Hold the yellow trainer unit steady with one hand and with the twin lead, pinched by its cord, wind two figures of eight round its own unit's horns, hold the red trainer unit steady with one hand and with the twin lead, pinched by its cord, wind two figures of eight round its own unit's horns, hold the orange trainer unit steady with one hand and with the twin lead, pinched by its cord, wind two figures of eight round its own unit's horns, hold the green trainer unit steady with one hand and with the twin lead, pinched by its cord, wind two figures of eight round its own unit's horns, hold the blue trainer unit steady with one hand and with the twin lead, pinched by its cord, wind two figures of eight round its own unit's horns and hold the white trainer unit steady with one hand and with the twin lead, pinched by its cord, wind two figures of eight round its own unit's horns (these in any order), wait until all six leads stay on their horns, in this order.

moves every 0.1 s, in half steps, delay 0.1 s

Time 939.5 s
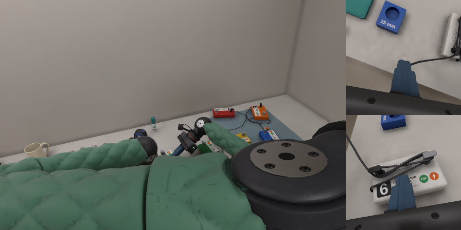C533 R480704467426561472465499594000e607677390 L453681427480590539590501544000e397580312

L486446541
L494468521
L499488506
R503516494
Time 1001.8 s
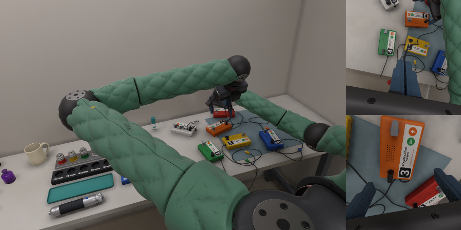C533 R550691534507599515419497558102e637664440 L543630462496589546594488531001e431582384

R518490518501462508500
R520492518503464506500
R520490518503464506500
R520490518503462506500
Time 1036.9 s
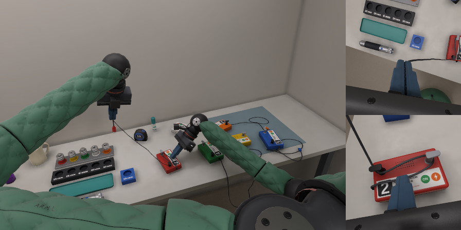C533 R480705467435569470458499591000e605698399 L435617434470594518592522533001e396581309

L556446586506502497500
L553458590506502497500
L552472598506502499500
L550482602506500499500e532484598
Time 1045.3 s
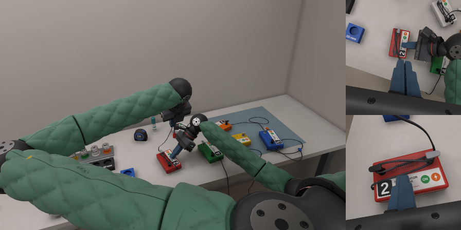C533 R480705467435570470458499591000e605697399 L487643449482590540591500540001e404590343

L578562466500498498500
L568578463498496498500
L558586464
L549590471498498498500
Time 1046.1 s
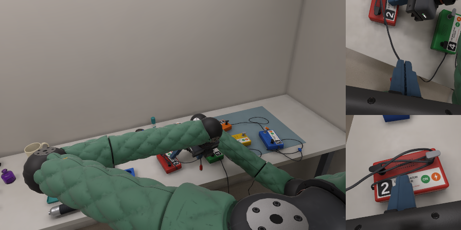C533 R480705467435569470458500591000e605698399 L512680437484591538590498544001e412608357

L515598487
L511584489
L509562491
L507534495
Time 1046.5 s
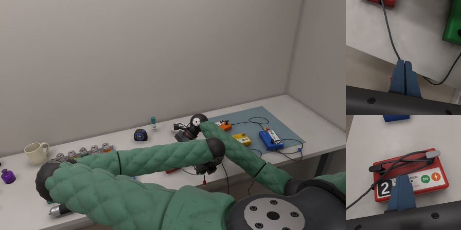C533 R480705467435569470458500591000e605698399 L515698435484591538590497544001e415618359

hold
hold
hold
hold
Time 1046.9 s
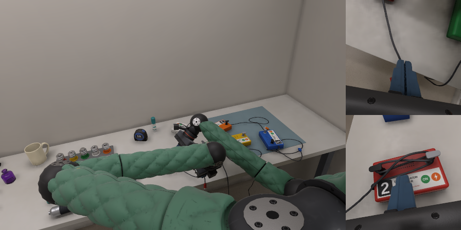C533 R480705467435569470458499591000e605698399 L515702434484591538590497544001e416621359

hold
L478496484500498500500
L451496467
L428496452498496500500
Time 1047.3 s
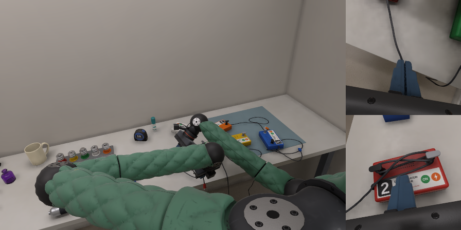C533 R480705467435569470458500591000e605698399 L512702432484591538589497545001e414621357

L419494447
L417494447498496500500e457472405
L415492451e462470402
L409486469498496502500e465468406
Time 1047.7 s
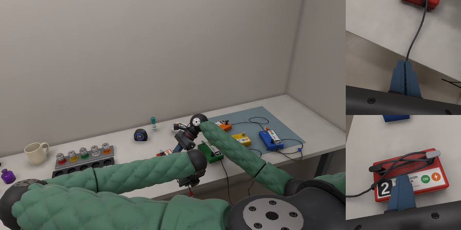C533 R480705467435570470458499591000e605698399 L495702422484592536588497547001e405616338

L405480486498496502500e474470417
L403476500498496500500e479468426
R504514498 L403476504500496500500e483466432
L405470508500496500500e488470440
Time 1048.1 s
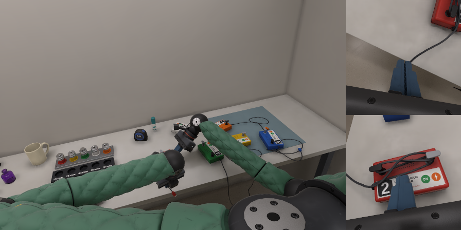C533 R480705467435570470458499591000e605698399 L474698420483592535587498549001e399609319

L412462517498496500500
R502514496 L436446534498496500500
L460430552500496502500
L478424560500496502500
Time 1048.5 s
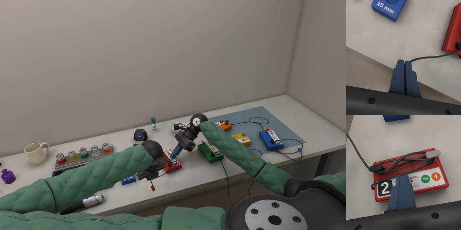C533 R480705467435570470458499591000e605698399 L458689425482592534586498552001e396603309

L480426558498496500500
L483436547
L486448537500498500500
L494472519
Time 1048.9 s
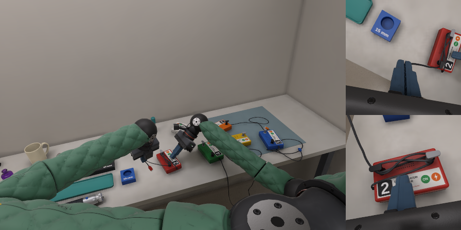C533 R480705467435569470458500591000e605698399 L453675436481593532584498554001e397599314

L499488506
hold
hold
hold
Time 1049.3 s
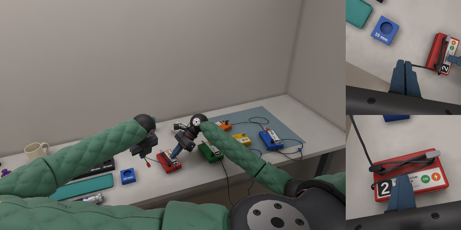C533 R480705467435569470458499591000e605698399 L452673438481593533584498554001e397598316

hold
hold
L502500500
hold
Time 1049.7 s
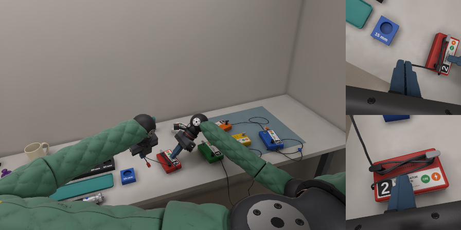C533 R480705467435569470458499591000e605698399 L453673438481593533584498554001e397598316

L502498498
hold
hold
hold
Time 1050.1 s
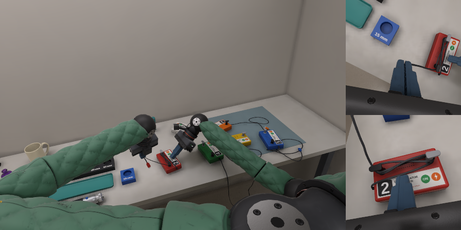C533 R480705467435569470458499591000e605698399 L452673438481593533584498554001e397598316

L514478522500498498500
L527460547501496494500e510490555
L537450570503496492500e516484576
L540450584503494492500
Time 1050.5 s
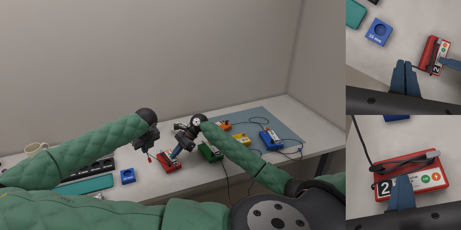C533 R480705467435570470458499591000e605698399 L456669445483593532583496555001e398597321

L532468596503494490500
L522490601503494490500
L519510605503494490500
L524524601503494492500
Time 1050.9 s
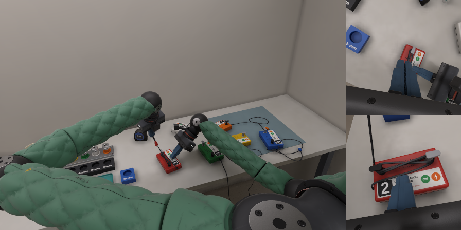C533 R480705467435569470458499591000e605698399 L462664465488594533580489559001e403596338

L527538593503494490500e539524588
L527552585501492488500
L517570570499490486500
R504510496 L509586551498488482500
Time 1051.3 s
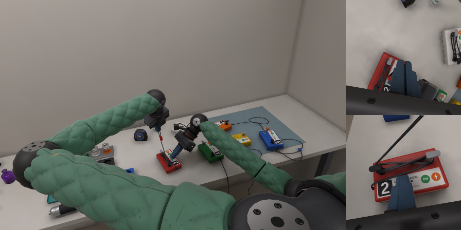C533 R480705467435569470458499591000e605698399 L467674484494594532576483563001e410601355

R512498501 L504588537498488482500
R521480506 L505582529497492486500e528548537
R539446516 L510558519499496492500
R556418522 L517530506
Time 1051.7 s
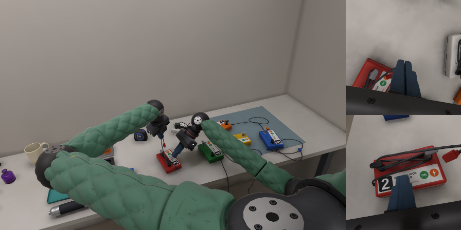C533 R483702469435570470458500591000e606698400 L468693493503596529569477569001e416611363

R570416527 L531514495
R577424532 L547510493504502502500
R583440539 L561506490506502503500
R588450543 L574504485506504505500
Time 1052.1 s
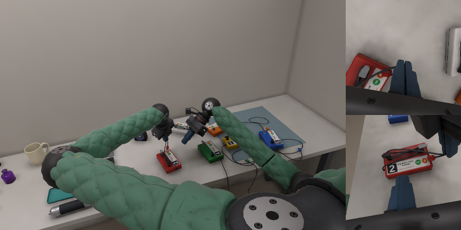C533 R497686475435570471458500591000e612697405 L475697492503595531569476568001e418614365

R588458541 L579506476506504505500
R581460536 L582510466506504505500e514514518
R569464531 L582520450506504505500e511516511
R554470524e527482529 L579524440506504505500
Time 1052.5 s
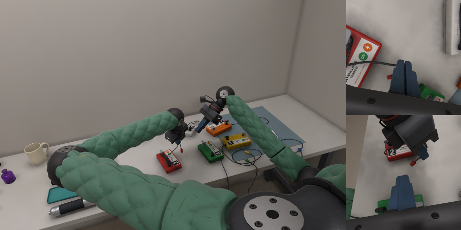C533 R515678483435570470458500591000e621695410 L491699487501594535571475565001e419616367

R539480516e535478532 L564524444506504503500
R531484511e543476537 L551518455504504502525
R519492506e528482525 L529508475
Re507490513
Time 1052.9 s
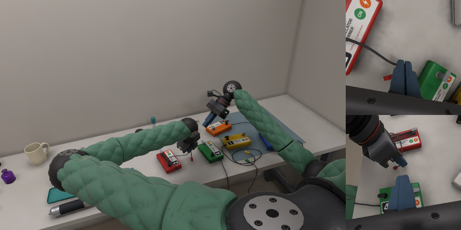C533 R522674487436571470458500591000e630692416 L503704476500592538574474563003e420618366

R500496498 L502498498
hold
hold
hold
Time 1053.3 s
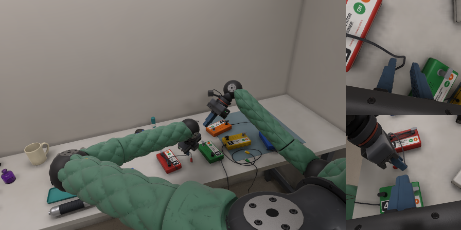C533 R522674487436570470458500591000e631691417 L503704476500593538574474563026e420619366

R504498498
hold
hold
hold
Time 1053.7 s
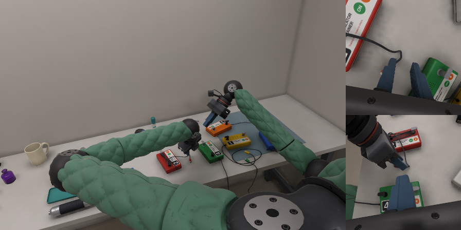C533 R523674487436570470458500591000e632691417 L503704476500593538574474563026e420619366

hold
hold
hold
hold
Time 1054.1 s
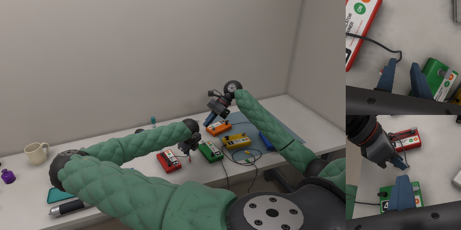C533 R523674487436570470458500591000e631691417 L503704476500593538574474563026e420619366

hold
hold
hold
hold
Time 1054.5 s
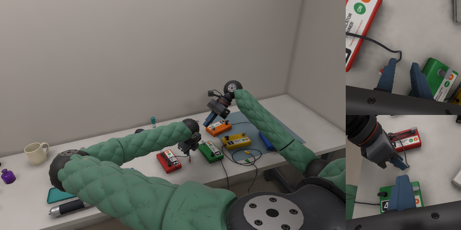C533 R523674487436570470458500591000e631691417 L503704476500593538574474563026e420619366

hold
hold
hold
hold
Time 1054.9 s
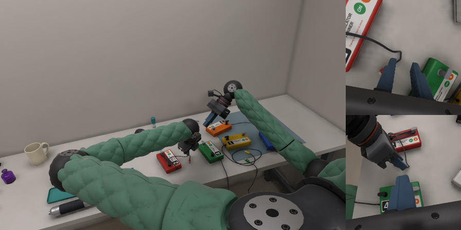C533 R523674487436570470458500591000e631691417 L503704476500593538574474563026e420619366

hold
hold
hold
hold
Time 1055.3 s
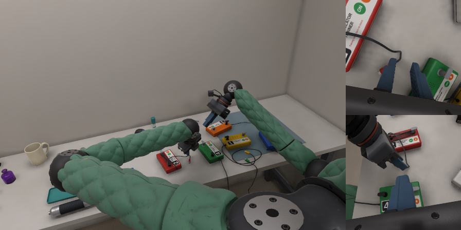C533 R523674487436570470458500591000e631691417 L503704476500593538574474563026e420619366

hold
hold
R490500495510494499500 L499452492
R479504492522486498510 L496406481
R473502487530480499507 L485390472502500502500
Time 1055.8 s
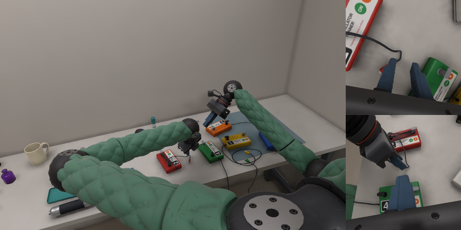C533 R522675487436571471456498590000e631691417 L503701475500593538574475563026e419618366

R477502488532480499514 L475404465502502504500
R481500490532478497500 L464422458501502508500
R485498492531478495521 L455442453501502508500
R486496495531478495500 L449452451501504510500e471472449
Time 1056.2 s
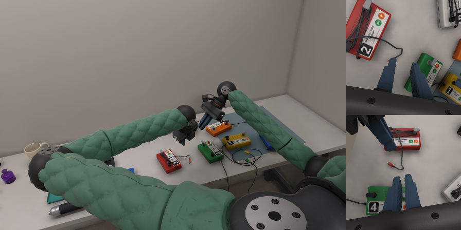C533 R516676485441578479443480580014e632689419 L498681468498592539575476562026e413608358

R487496493531476495510 L447454448503504510500e471472445
R487494493531476495500 L447452446503504510500e474474443
R487494493531476493510 L449454447501504510500e476476443
R486494495531476493500 L449450449501504510500
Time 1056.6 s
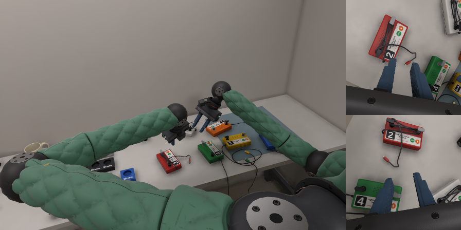C533 R513676484448584487430466563035e633685423 L486672458492591541578480559026e405602344

R489496493529476491510 L451454449501502510500
R487496493527474491500 L449454449501502510500
R485496492527474491508 L449454449503504510500
R479500492527474489500 L453458451501504508500
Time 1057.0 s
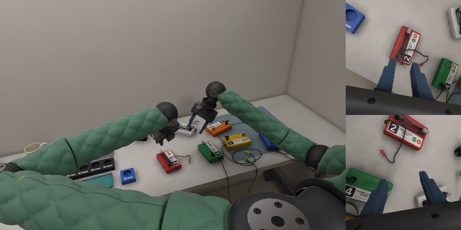C533 R509675482455589497418460541055e634681428 L475663448487590542581485557026e400597330

R473504491527474489507 L462464454501502508500
R463514488525472489500 L472472457499502506500
R455520487525472489507 L478478458499504506500
R449524485526474487500 L480480460
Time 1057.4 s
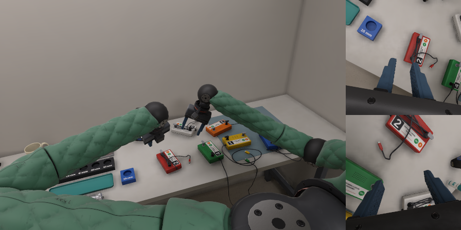C533 R503677481462592507409462516070e631675431 L466656438483588544583489555026e397594316

R447522485526474485507 L482480460500502504500
R449522485524472484500 L482480460500502504500
R449522487524472484507e450466513 L482480460499504506500
R449522487522474484500e449464511 L482480460
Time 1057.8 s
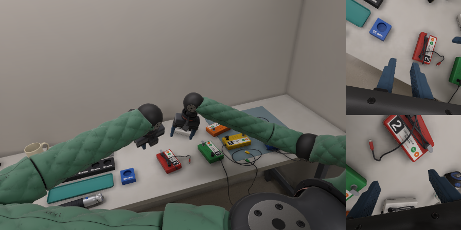C533 R493682478470594516405470494084e623670434 L462653431481588544584491553026e395593305

R451520487522474484507 L484482460500502504500
R451522485520472482500 L484482460500502504500
R451520487520474482504 L484482462500504504500
R457516488518478484500 L485484468500504504500
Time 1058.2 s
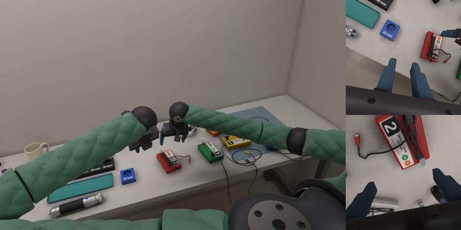C533 R480688476479594527406488468098e614663436 L456649421479587544586494551026e395592295

R467512491513482487500 L489486473
R483506494507490493500 L496490483500500502500
hold
hold
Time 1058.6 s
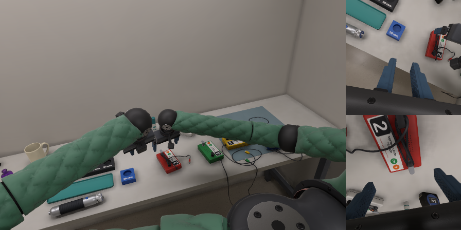C533 R473692474484593533410500456102e606659436 L453647416479587545587496550026e395592288

hold
R500530496
R499562494
R501572494e490524481
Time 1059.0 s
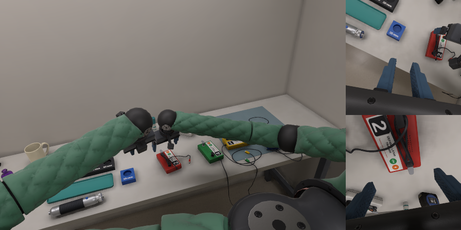C533 R473694474484593533410500456102e606660435 L454646416478587545586496550026e395592288

R500562496 L502496498
R504546500
R504534498
R504516498
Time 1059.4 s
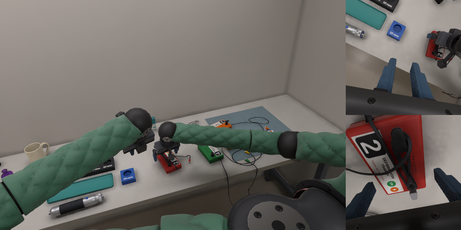C533 R472707474484593533410500456102e606665432 L453646416478587545586496550026e395592288

hold
hold
R502496498500500500466
hold
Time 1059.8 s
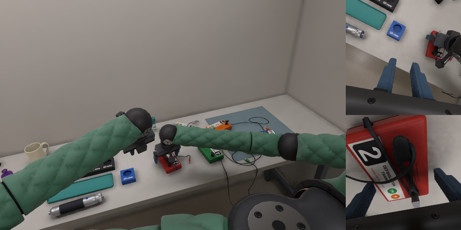C533 R472710474484593533410500456102e606666432 L453646416478587545586496550026e395592288

hold
hold
hold
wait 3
R504470502
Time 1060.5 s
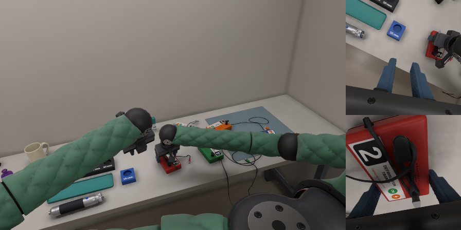C533 R472710474484593533410500456079e606666432 L453646416478587545586496550026e395592288

R504440504502498500500
R505408509e492462521
R509394509500496500500e491452527 L504496498
R518386520498494500500 L506496499
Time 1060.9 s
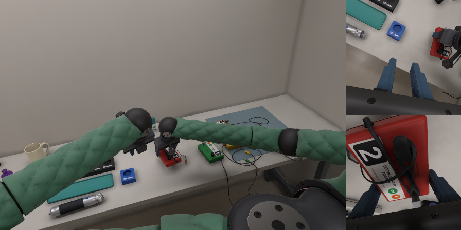C533 R473701475484593534410501455079e607663434 L453646416478587545586496550026e395592288

R529394529498492500500 L508498501
R547412547500490500500 L512498501500502500500
R560428560500486500500 L516498504
R568438565500486500500e547464531 L520498504
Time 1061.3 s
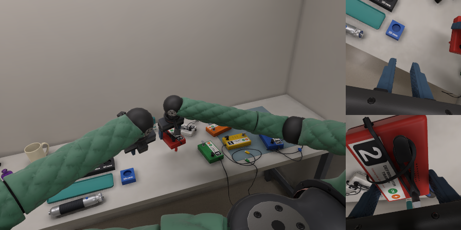C533 R480678483481593532414500449079e612654441 L455647417479587545587496549026e395592289

R571438568500486500500e549462531 L519498506
R571440568500486500500e548466527 L518498504500502500500
R571442568500484500500e546470523 L518498504
R571450568500484500500e544470521 L523498506500502500500
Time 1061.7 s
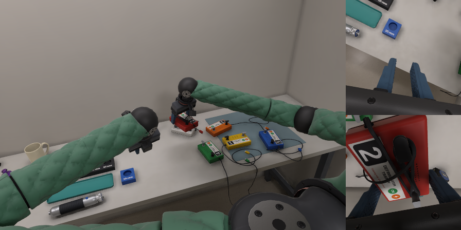C533 R495666497478593530420500440079e625647448 L458647418479587545587496549026e395592292

R577462574500482500500e546472519 L533500509500504500500e500494540
R579480576498482500500e547480513 L545500515
R583488577498480500500e545484511 L551498517500504500500
R581494575500480500500e541486508 L552502517500506500500
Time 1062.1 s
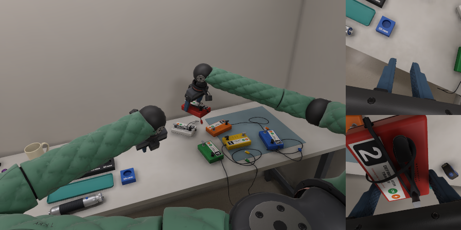C533 R511660513474593526429500430079e637641452 L466647421480587545588496547026e395591299

R581494575500480500500 L552502517500506500500
R581494577500480500500 L554500518500506500500
R581494577500480500500 L555500516
R581494577502482500500 L553500515500504500500
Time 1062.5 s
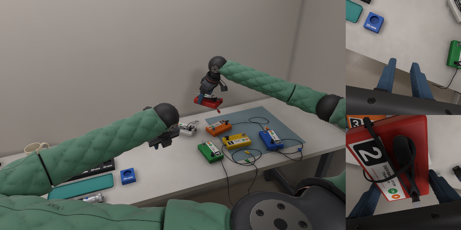C533 R525660527471593522439500421079e649639453 L475648424482587546590496543026e396591310

R579496574502482500500 L552502517500506500500
R583502575502482500500 L556502520502506500500
R583512573500482500500e510484505 L558502520502506500500
R582526567500484500500e506488505 L558500518500506500500
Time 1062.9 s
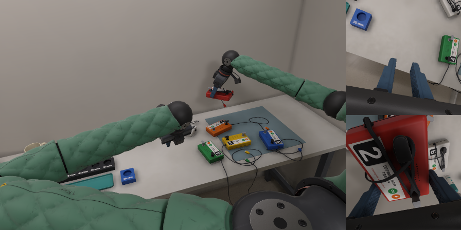C533 R544661545467593518452500412079e656636454 L487649429484587547592496540026e398592323

R582534565500486500500e500494502 L558502518500506500500e521500572
R580542562500486500500e492498499 L560502520500506500500
R576542560502488500500e484496502 L560502520500506500500
R576550562502488500500e474496503 L562500520500506500500
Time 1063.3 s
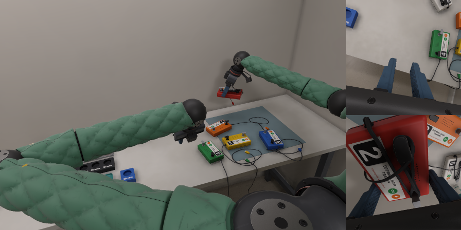C533 R559668558466593514461499408079e660634454 L498650432485587547593496536026e402592336

R563558555500488500500e457496504 L558500520500504500500
R529576535e439506502 L551500517500504500500
R489590513e424518498 L539500512500504500500
R464598498502500498500e414524493 L529500507502504500500
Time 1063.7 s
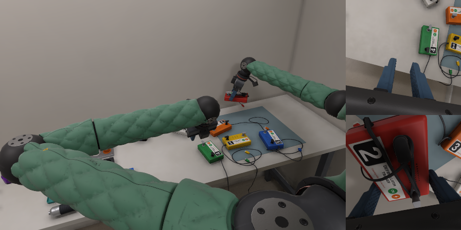C533 R570685570464593511468499405079e657635454 L511651437487587548594496533026e407592349

R458594494e408522493 L524500504
R465578490e414514493 L518498502
R475560489 L512498501
R485540490 L508496501500502500500
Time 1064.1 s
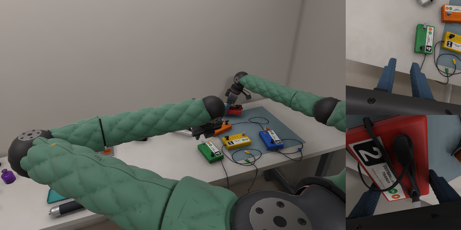C533 R564703570465593511469500405079e646641452 L515652439488587548595496531026e410593355

R491526491
R497512494
hold
hold
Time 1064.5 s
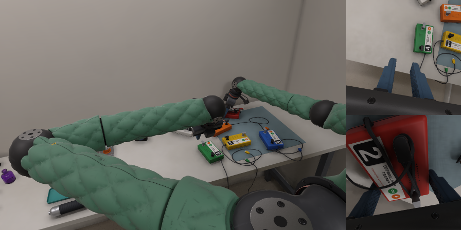C533 R561710569465593512468500405079e643643451 L515652439488587549595496531026e410592355

hold
hold
hold
hold
